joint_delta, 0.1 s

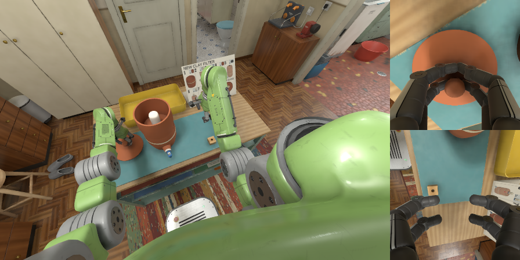R joints 7 -24 89 56 125 144 116, 508 -244 258, 20 0 -98, 98 2 20, 45, tips 19 -31 131, 18 30 130, -18 31 131, -18 -31 131. L joints 2 28 37 18 149 101 -152, 628 219 56, 0 0 -100, -49 -87 0, 0, tips 19 8 141, 18 -2 139, -18 -16 145, -18 17 145. Torso joints 798. Base. Camera 99 -26 811, 50 -20 -84, -38 -93 0

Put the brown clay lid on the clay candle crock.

R500498501501500501499501t500500500i500500500m500501500r500500500 L500485533506484534484502t500507502i500491504m500510497r500490497 B500500500
